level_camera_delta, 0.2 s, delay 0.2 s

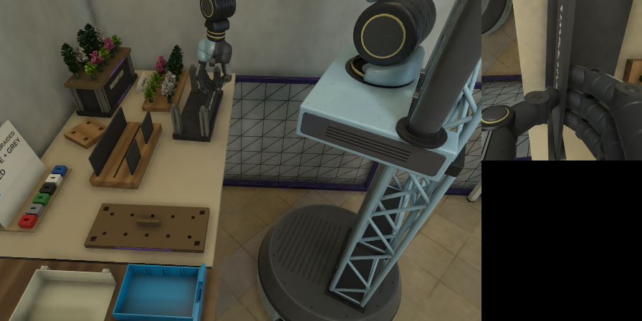R -100 610 1005, -12 99 1, -99 -12 9, 0, tips 0 -13 175, 30 11 178, 0 10 178, -30 9 178. Base. Camera 1521, 0 70 71, 100 0 0

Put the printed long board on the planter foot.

R501499500500500500510t500493500i500508500m500507500r500508500 B500500500
